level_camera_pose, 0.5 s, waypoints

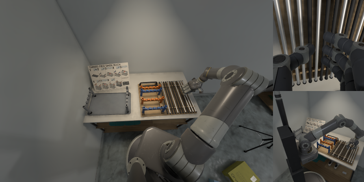R 508 787 505, -25 97 -2, -97 -25 -6, 15, tips 0 -20 176, 30 18 178, 0 18 178, -30 18 178. Base. Head 24 57. Camera 911, 0 83 55, 100 0 0
R627697376475597498403475494015t500500500i500500500m500500500r500500500 B500500500 E500500

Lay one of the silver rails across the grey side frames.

R648709386469595498405469493015m500500499
